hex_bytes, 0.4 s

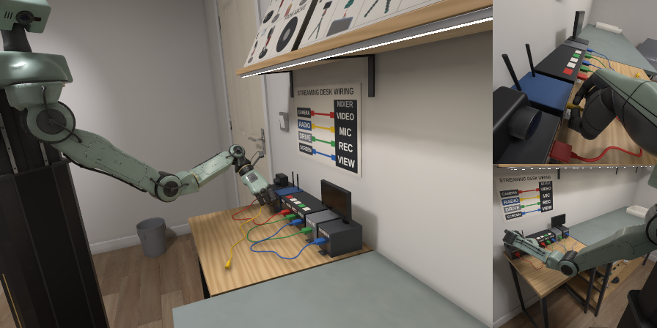R 64 469 1157, 39 91 9, 24 0 -97, 0, tips 21 42 128, 25 67 131, 8 54 76, -13 52 68. Base. Camera 504, -2 24 97, 100 10 0

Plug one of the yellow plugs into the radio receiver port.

7CB7FD7E7800800800F3D80F7B18037FD85A7FE8007F981A8007FA813800800800
